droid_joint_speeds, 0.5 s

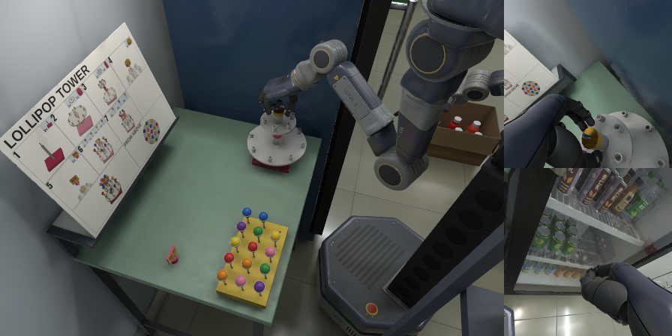R joints -12 -54 1 110 -17 -21 26, 201 -199 811, 0 0 -100, 100 0 0, 0, tips 36 82 94, 29 111 122, 6 40 71, -10 37 71, -21 38 72. L joints -8 0 8 119 -18 -86 26, 419 252 983, 0 0 -100, -87 -50 0, 36, tips 15 -21 124, 24 -72 125, 7 -72 126, -10 -41 66, -21 -39 59. Torso joints 707. Base. Camera -102 799 1652, 48 -41 -78, -66 -75 -1

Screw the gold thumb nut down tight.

[-0.15, 0.01, 0.02, -0.07, 0.08, 0.10, 0.00, 1.00, 0.000, -0.002, -0.001, -0.001, -0.005, 0.004, 0.000, 0.002, -0.003, 0.000, 0.001, -0.005, -0.001, 0.002, -0.005, 0.00, 0.00, 0.00, 0.00, 0.00, 0.00, 0.00, 0.73, 0.000, -0.009, -0.001, 0.000, 0.005, 0.000, 0.000, 0.012, 0.000, 0.000, 0.000, 0.000, 0.000, 0.000, 0.000, 0.000, 0.000, 0.000, 0.000]
